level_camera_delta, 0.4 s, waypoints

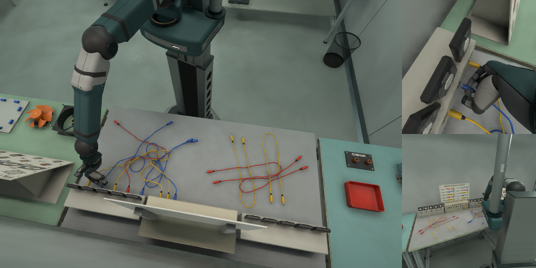R -436 902 198, 42 75 -51, -80 57 19, 0, tips 17 36 106, 19 56 109, 6 45 63. Base. Camera 943, -1 90 44, 100 1 0

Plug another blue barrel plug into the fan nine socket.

R498499496502496501499t503514492i502485490m500500499 B500500500
